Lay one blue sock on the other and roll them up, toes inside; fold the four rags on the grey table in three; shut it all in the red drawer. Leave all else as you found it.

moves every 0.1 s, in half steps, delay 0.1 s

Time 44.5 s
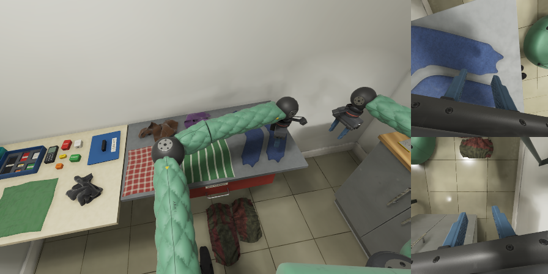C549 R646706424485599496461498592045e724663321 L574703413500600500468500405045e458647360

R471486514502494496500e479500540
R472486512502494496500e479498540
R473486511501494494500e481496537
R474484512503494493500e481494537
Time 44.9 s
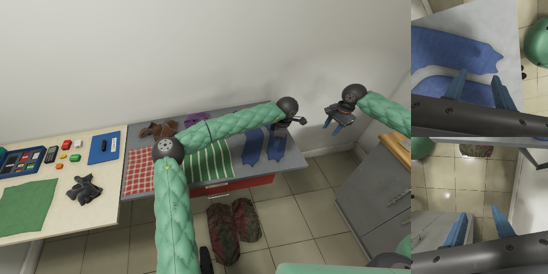C549 R640704428488599496456499590045e720662328 L574703413500600500468500405045e458648360

R476484511504494495500e483494533
R479484509502496496500e484496530
R481484508502496496500e483492528 Le511508502
R481484508502496496500e481490529
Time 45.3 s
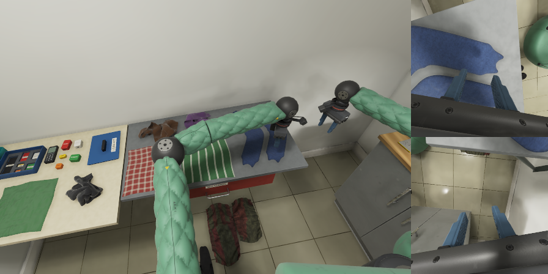C549 R635701430493600497453499588045e717660334 L574703413500600500468500405045e458648360

R483484507501496494500e483494526
R484486506501496494500e482494527
R487486506502498496500e484492523
R489486505502498496500e488492518
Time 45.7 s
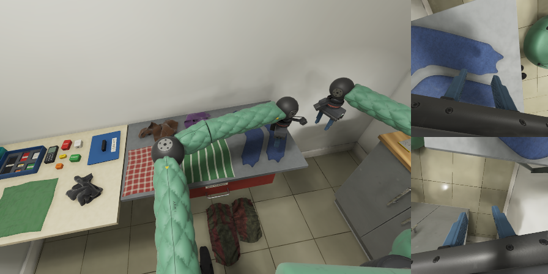C549 R631699432496600498450500586045e714658338 L574703413500600500468500405045e458647360

R489486502502498496500e488496518
R491490501502498496500e490496514
R492490503
R494490502502498499500
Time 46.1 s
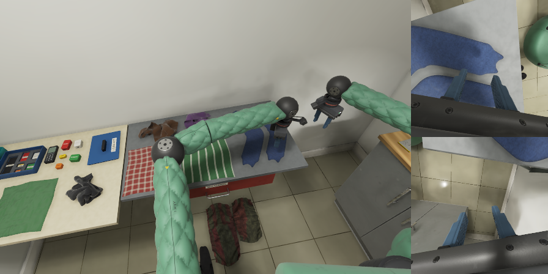C549 R629697434499600499449500586045e713656340 L574703413500600500468500405045e458647360

R494492499
R496494498
hold
hold
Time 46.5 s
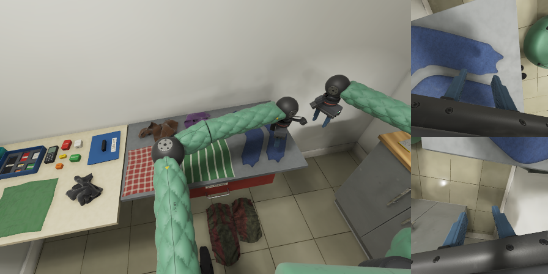C549 R628696434499600500448500585045e712655341 L574703413500600500468500405045e458647360

R499496498
hold
hold
R496494498
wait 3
R472500519
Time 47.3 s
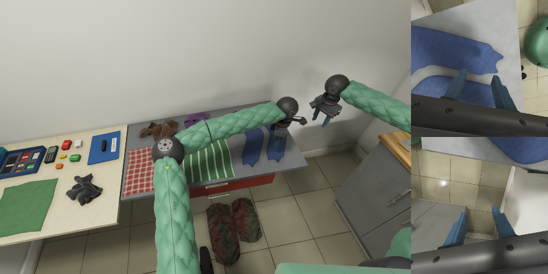C549 R628696435499600500448500585045e712655341 L574703413500600500468500405045e458647360

R444506542502498499500
R431508551501496497500e439494574
R432506553e440494569
R435504550500498500500e440496564
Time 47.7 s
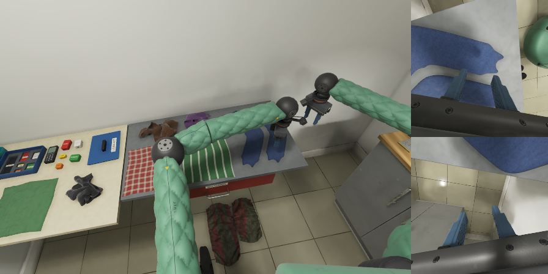C549 R618698442500600500447500585045e704654351 L573703413500600500468500405045e458647360

R434506549501496502500
R434506549
R432506550502498499500
R432506550502498499500
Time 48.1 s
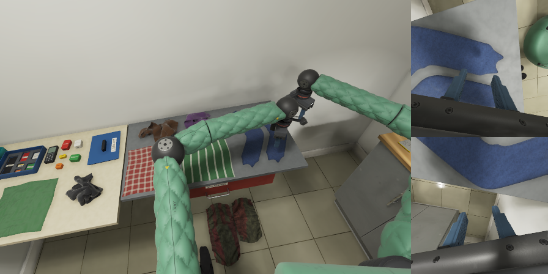C549 R604700454500600500445500584045e692653363 L574703413500600500468500405045e458647360

R434506549502496499500
R435506550e426500552
R432506550501498502500
R434504549501498502500
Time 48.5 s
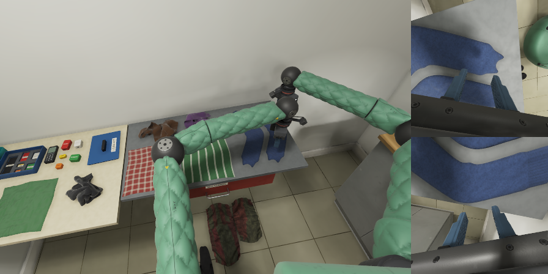C549 R590702466501600500443501582045e677653375 L574703413500600500468500405045e458647360

R435506550502496499500
R433506552
R436506548502498499500
R434506549e403508543
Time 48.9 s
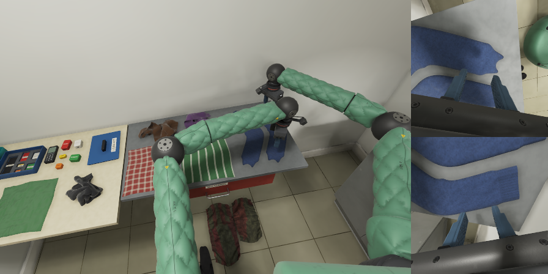C549 R575704477501600500442501581045e661653384 L573703413500600500468500405045e458647360

R437506547500498500500e405506534
R460502527
hold
R502490499503500501500
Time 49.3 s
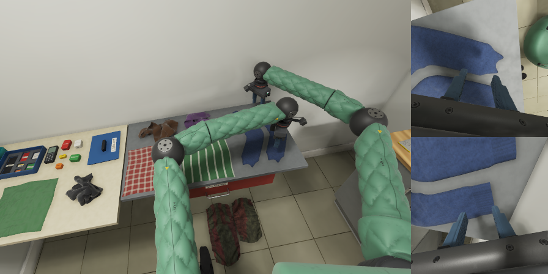C549 R563707487501600499441501581045e646654390 L573704413500600500468500405045e459648360

hold
R498500497 L498502497
R497516495 L498522497
R500532493 L498542494
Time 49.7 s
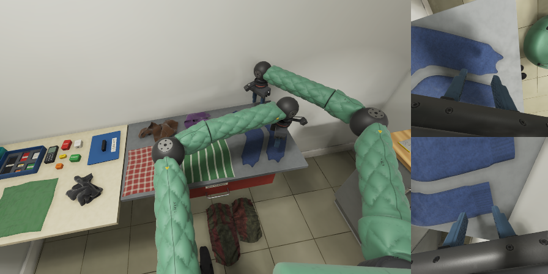C549 R563706487501600500441500580045e646653390 L574703413500600500468500405045e459648360

R503542491501498502500 L500552493
R504542488 L502550492
R502538489 L502548492
R501536490 L500546493
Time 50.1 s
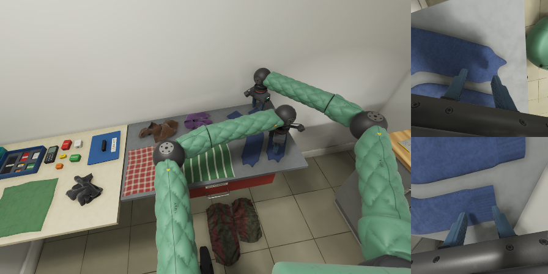C549 R564715485500600500440500580045e648658390 L574714412500600500468500405045e458654360

R501522494 L499526496
Re487508506 L499508496
hold
hold
